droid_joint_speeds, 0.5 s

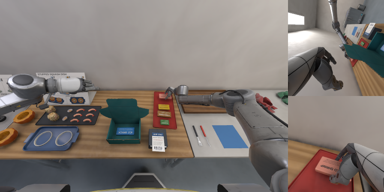R joints 62 43 -99 66 33 -14 104, 795 -213 946, 5 40 -91, 99 -13 0, 32, tips 13 17 134, 17 83 136, 7 48 69, -11 45 61. L joints 11 88 -24 116 -35 29 66, 538 294 1260, 64 -26 -72, 5 95 -31, 41, tips 12 -12 134, 16 -90 136, 6 -47 80, -11 -44 72. Torso joints 925. Base. Head 0 46. Camera 137 1 1625, 69 0 -72, 0 -100 0

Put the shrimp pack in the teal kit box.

[0.17, 0.33, -0.05, 0.64, -0.14, -0.20, 0.15, 0.83, 0.002, 0.007, -0.003, 0.001, -0.003, -0.001, 0.000, 0.000, 0.000, 0.000, 0.002, -0.001, 0.00, 0.00, 0.00, 0.00, 0.00, 0.00, 0.00, 0.60, 0.000, 0.000, 0.000, 0.000, 0.000, 0.000, 0.000, 0.000, 0.000, 0.000, 0.000, 0.000, -0.001, 0.000, 0.000, 0.000, 0.00, 0.00]
